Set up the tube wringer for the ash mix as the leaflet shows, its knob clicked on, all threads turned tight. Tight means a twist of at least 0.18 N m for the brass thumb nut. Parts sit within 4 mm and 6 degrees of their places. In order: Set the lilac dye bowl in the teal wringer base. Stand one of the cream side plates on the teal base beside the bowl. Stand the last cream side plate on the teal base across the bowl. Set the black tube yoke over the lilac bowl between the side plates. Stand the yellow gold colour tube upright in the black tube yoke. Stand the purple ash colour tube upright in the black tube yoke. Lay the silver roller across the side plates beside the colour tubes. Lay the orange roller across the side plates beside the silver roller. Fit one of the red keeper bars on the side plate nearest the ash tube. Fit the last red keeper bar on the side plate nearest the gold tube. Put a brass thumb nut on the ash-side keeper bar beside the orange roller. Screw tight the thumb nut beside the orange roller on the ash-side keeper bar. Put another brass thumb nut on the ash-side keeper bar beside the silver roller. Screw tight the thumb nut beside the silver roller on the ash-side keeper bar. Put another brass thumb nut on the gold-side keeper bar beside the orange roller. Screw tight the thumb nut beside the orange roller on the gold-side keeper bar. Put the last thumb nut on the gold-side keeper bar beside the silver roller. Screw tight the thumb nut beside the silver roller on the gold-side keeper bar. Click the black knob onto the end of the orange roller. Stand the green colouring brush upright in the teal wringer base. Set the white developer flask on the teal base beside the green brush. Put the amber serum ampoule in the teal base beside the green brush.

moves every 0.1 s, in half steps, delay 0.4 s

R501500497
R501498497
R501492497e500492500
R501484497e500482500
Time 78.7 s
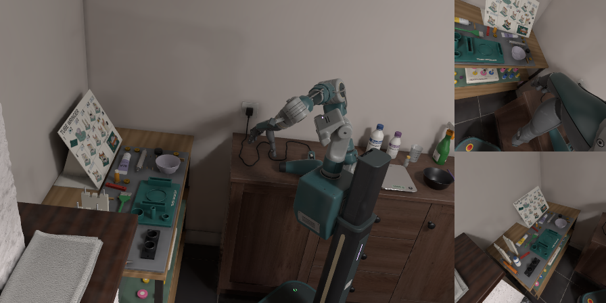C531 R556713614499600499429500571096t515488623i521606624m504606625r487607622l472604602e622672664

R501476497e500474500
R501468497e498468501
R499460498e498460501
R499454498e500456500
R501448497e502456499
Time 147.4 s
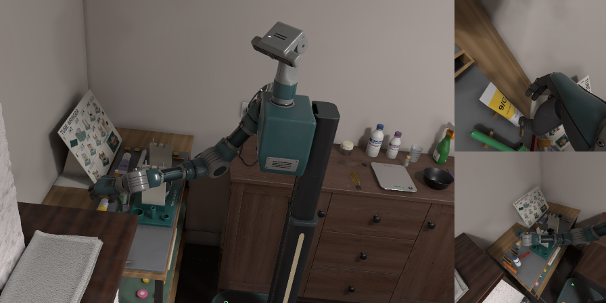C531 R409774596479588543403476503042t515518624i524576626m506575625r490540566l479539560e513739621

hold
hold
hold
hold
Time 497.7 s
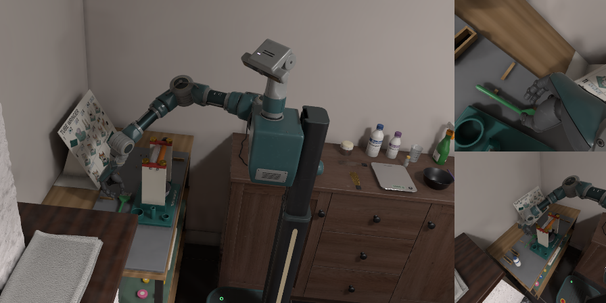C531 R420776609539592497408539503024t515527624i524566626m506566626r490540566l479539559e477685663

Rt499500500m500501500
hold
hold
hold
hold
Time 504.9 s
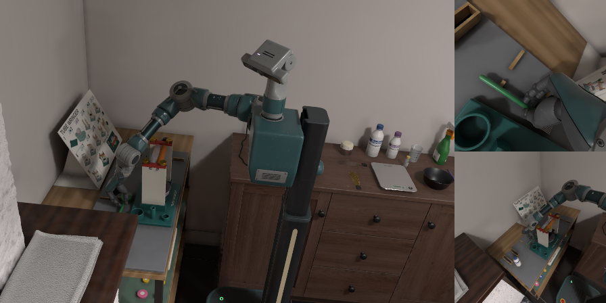C531 R425787609538592498408538503006t515536624i524556626m506557625r490540562l479540556e478691663

hold
Rl500501498
Rr500501499
R504492491500492500500
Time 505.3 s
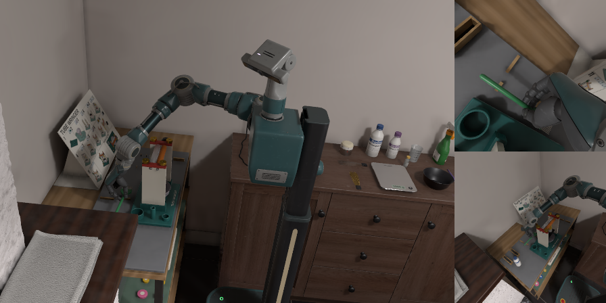C531 R425779609538592498408538503006t515536624i524556625m506557625r490540559l479540553e478686665

R511478481501478502500
R518462469499462503500r499501499
R523448461498450505500
R526440453498440505500e504466503
R528436450499432507500
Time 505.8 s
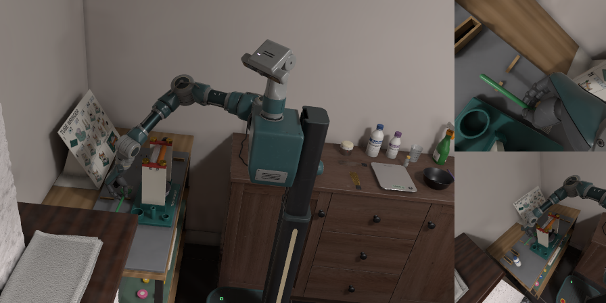C531 R425779609538592498408538503006t515536624i524556625m506557626r490541557l478541551e478685665

R527436446499430512500
R523440448498432519500
R519448450499436525500e504474503
R515454450497438530500
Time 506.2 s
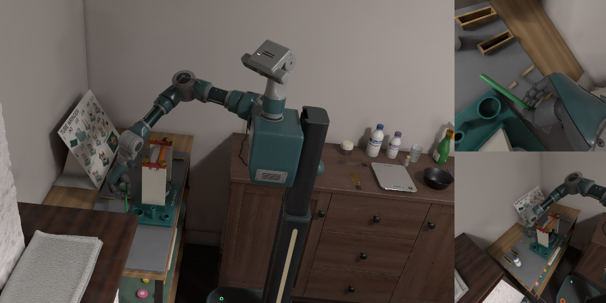C531 R429769602533594510411535470006t515536624i524556625m506557626r490542556l478541551e479680666

R511462450498440537500t501510497i499494498m500495498r500501499
R508470453497444542500m500496498
R504474455494446546500t501511497m500495498
R501478457494446546500t501512497i499493498
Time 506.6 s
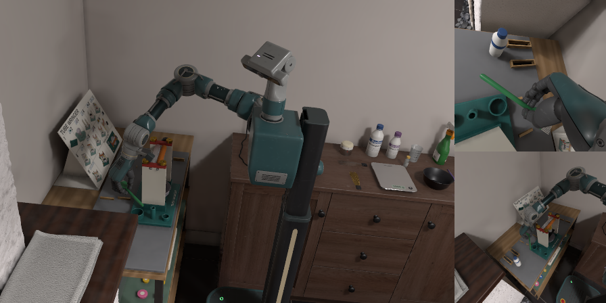C531 R432758593516596521429526434006t515536624i524556625m506557626r490542556l478541551e480674666

R502480459493448548500t501513496
R505480462494450550500m499494497
R518482469493456553500i498493497
R529480477493462557500
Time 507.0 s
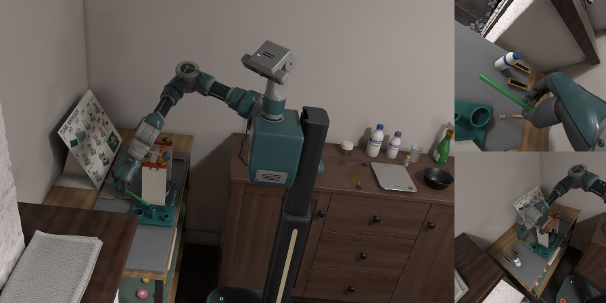C531 R433750583479596520458509410006t515536624i524556625m507556625r490543556l478541551e481673668

R551482494495476561500
R574484518498498562500
R585490535500518563500
R577498542506534560500e548620511
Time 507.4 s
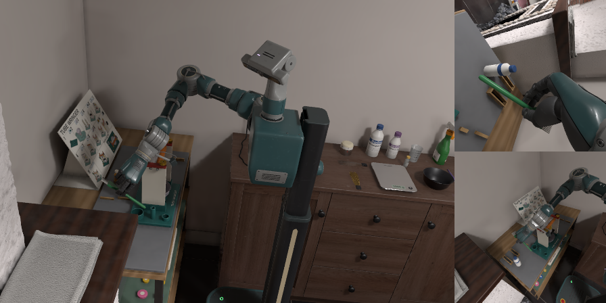C531 R432745574439579499497496400005t515536624i524556626m506556625r490543556l478541551e483679673

R564508542509544554500e532608479
R553514538510550546500e520602461
R546520537512546541500e519592454
R537524533514540536500e516574461
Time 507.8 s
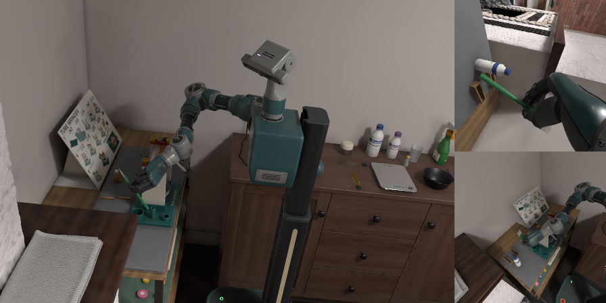C531 R444741577411546495504496400005t515536624i523556625m506556625r490543556l478541551e493703683

R529528526512524528500e515546477
R517534512512504519500
R509530504510492511500t501511497i499494498m500496499
R503518501506494504500t501509497i499495498m500497499
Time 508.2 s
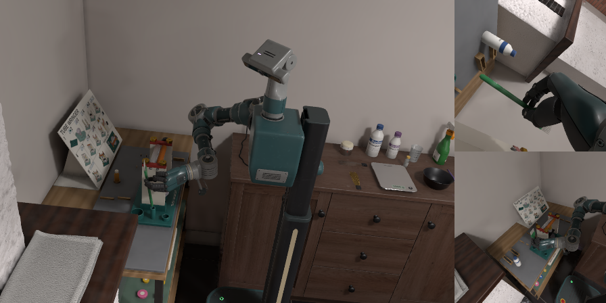C531 R455742587405513527473500404005t515536624i523556625m506556625r490543556l478541551e498724677

hold
hold
hold
hold
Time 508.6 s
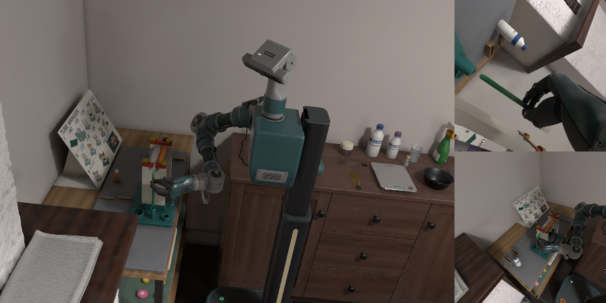C531 R459748591406496534466502406005t515536624i523556625m506556625r490543556l478541551e501730676

hold
R502500499500502500500
R503502501499504503500
R504506498499504503500
R504508498
R501510497
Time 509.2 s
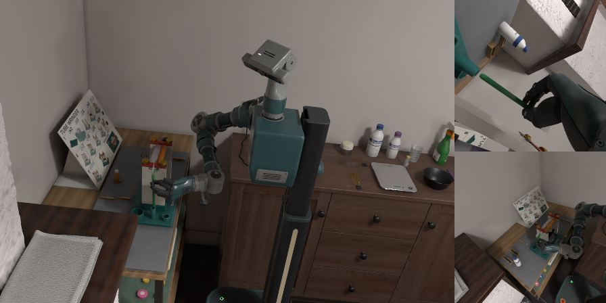C531 R459748591406496533467503406006t515536624i523556625m506557626r490543556l478541551e501730676

R502512499
R502512499
R502512499
R501510497
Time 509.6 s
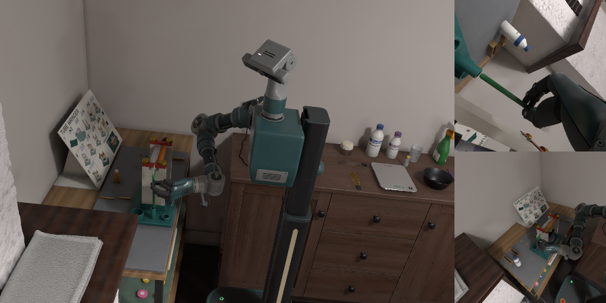C531 R459749591407495535465502407006t515536624i523556625m506557626r490543556l478541551e502731675

R503510496
R503512496
R502512499
R502512499
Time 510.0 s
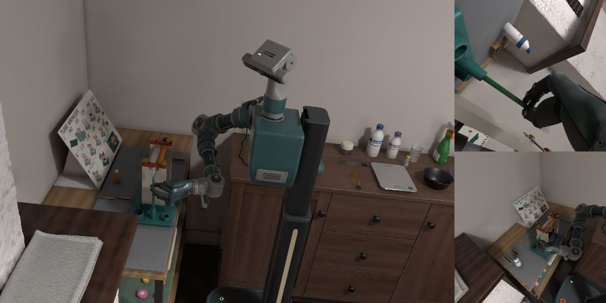C531 R459752592407495535464502407006t515536624i523557625m506557626r490543556l478541551e502732675

R502510499
R503510496
R503512496e496498497
R501512497
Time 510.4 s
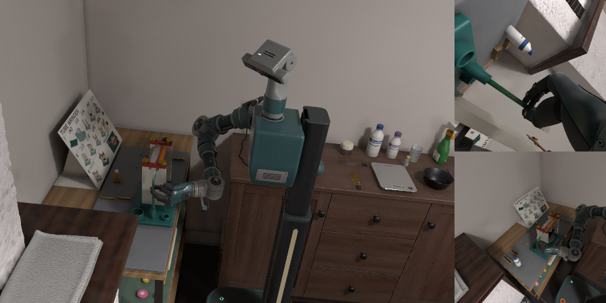C531 R459754591407495535464502407006t515536624i523557625m506557626r490543556l478541551e503733674

R502510499
R502510499
R502512499
R501512497
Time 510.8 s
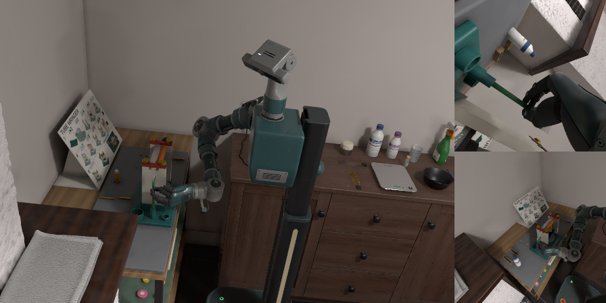C531 R459756591407495535464502407006t515536624i523557625m506557626r490543556l478541551e503733674

R503512496
R503510496
R502510499
R502512499
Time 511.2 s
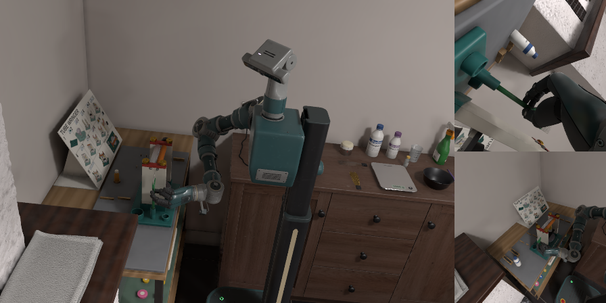C531 R459759592407495535464502407006t515536624i523557625m506557626r490543556l478541551e503734674

R502510499
hold
Rt502510497i499494498m499495498
Rt502511497i499493498
